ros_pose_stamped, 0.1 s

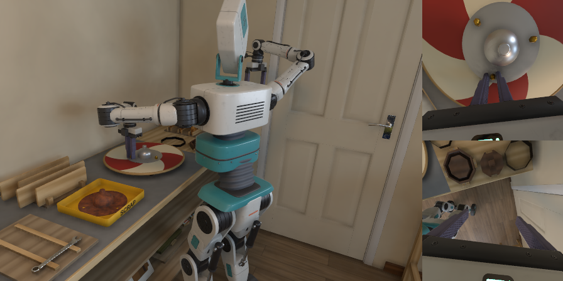R 316 -478 359, 0 0 -100, 0 -100 0, 128. L 523 220 42, 0 0 -100, -97 -24 0, 20. Base. Camera -810 904 684, 68 -64 -35, -67 -74 5
right_pose: {position: {x: 0.3159, y: -0.4782, z: 0.3592}, orientation: {x: -1.000, y: 0.000, z: 0.000, w: 0.000}}
right_gripper: {position: 0.1280}
left_pose: {position: {x: 0.5227, y: 0.2202, z: 0.0418}, orientation: {x: -0.789, y: 0.615, z: 0.000, w: 0.001}}
left_gripper: {position: 0.0198}
base: {forward: 0.0000, left: 0.0000, turn_left: 0.000}

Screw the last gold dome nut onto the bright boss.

right_pose: {position: {x: 0.3158, y: -0.4782, z: 0.3591}, orientation: {x: -1.000, y: 0.000, z: 0.000, w: 0.000}}
left_pose: {position: {x: 0.5227, y: 0.2202, z: 0.0418}, orientation: {x: -0.918, y: 0.398, z: 0.000, w: 0.001}}
